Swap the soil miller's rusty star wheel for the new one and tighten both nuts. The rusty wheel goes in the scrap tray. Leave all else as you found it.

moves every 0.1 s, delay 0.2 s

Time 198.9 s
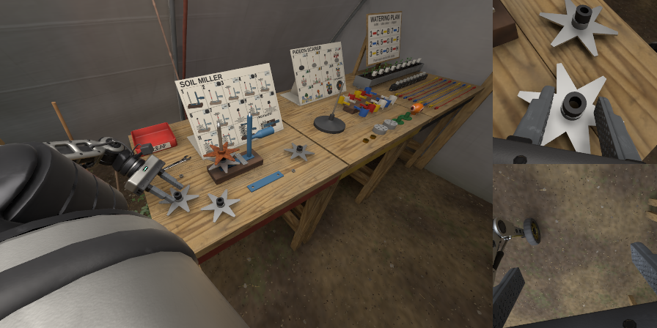C543 R623555158500600500574500433110e607511227 L447614340575565484478500402043e390543288 E542543

L518476525500499500500e505499518
L532475532
L540476536500497500500
L542477538500496500500
L542480538500495499500
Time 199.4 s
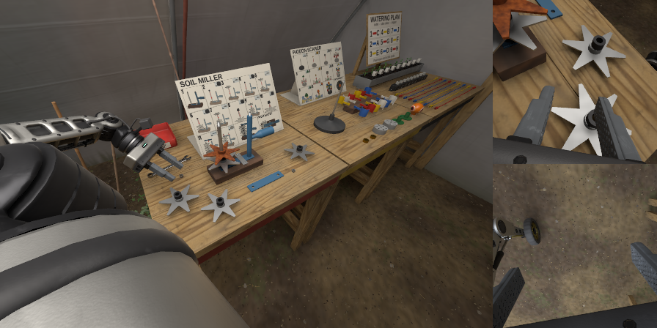C543 R623555158500600500574500433110e607511228 L451600351575565484479500402043e392540295 E543543

L541485536500493499500
L536495526500494500500
L529505515500496500500
L523513507
L518516502
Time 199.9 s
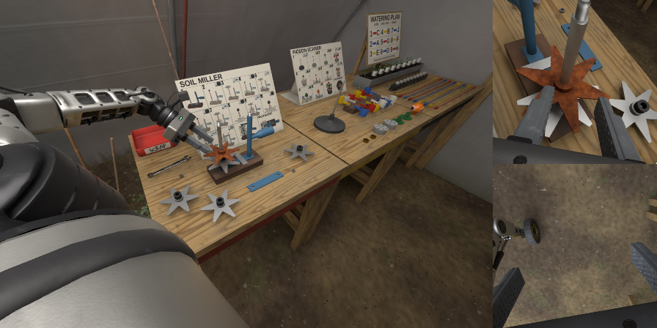C543 R623555158500600500574500433110e607511227 L475592371576564492489500401043e403535315 E542543

L510511499
L502504499501500500460
L500500500501500500460
L500499500500500500466
hold
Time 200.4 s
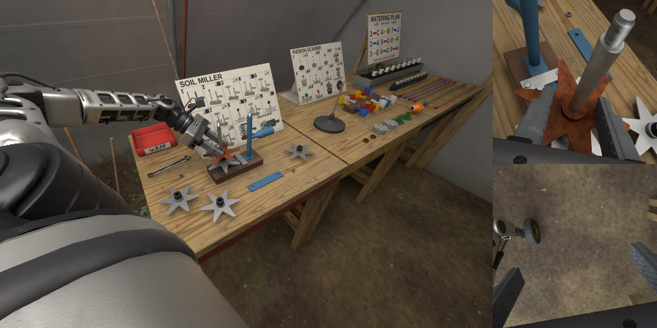C543 R623555158500600500574500433110e607511227 L481597372576564493490500400025e406534318 E542543

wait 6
L501499501
hold
hold
L501482500
L501465500
L501455500
L501452501
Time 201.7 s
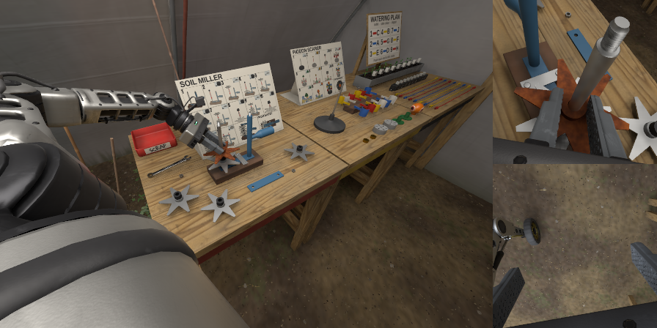C543 R623555158500600500574500433110e607511227 L482592372576565493490500400025e404534316 E542543

L501451501
L501452501
L500457501500499499500e500503498
L497465502500496499500
L485481506500487500500
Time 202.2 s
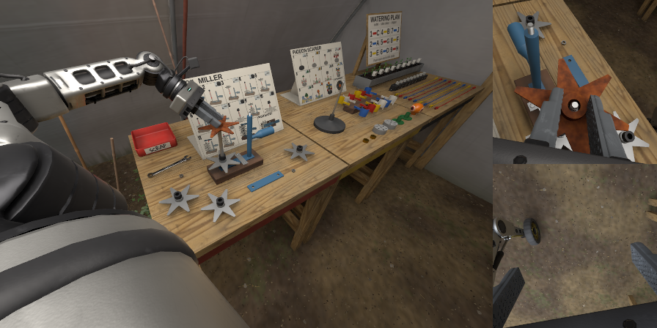C543 R623555158500600500574500433110e607511227 L482569372576565492490500400025e403534314 E543543

L471495511500477500500
L456502518500464500500
L445506523500455500500e478513455
L440509525500453500500e482509457
L440513527500453499500e488498468
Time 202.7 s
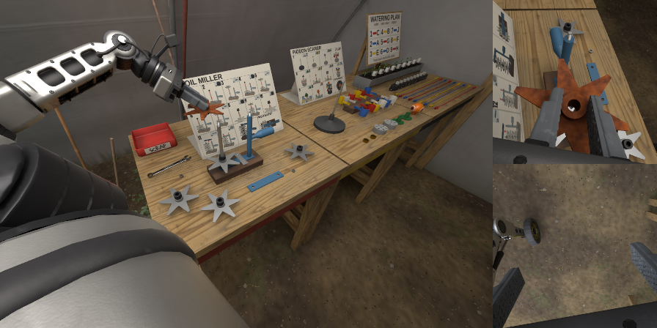C543 R623555158500600500574500433110e607511227 L469560377574565520526500404025e396538303 E543543

L443519530500456500500e493493481
L446523532500460500500e498491496
L451529534500463500500e502494508
L455533535500466500500e506498519
L458534535500468500500e510501527
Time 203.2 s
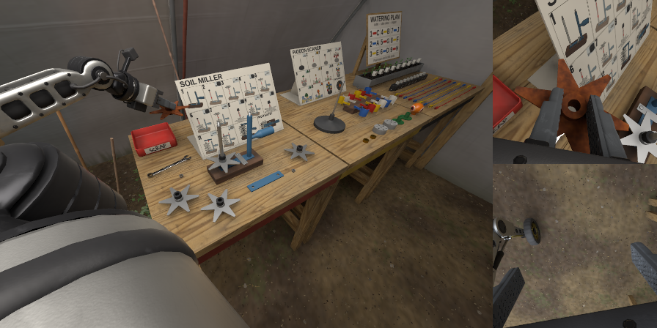C543 R623554158500600500574500433110e607511227 L434570395528564571593500463025e390537290 E542543

L458536534500468500500
L458536534500468500500
L459535532500469501500
L462532529500471501500
L466528525500475501500
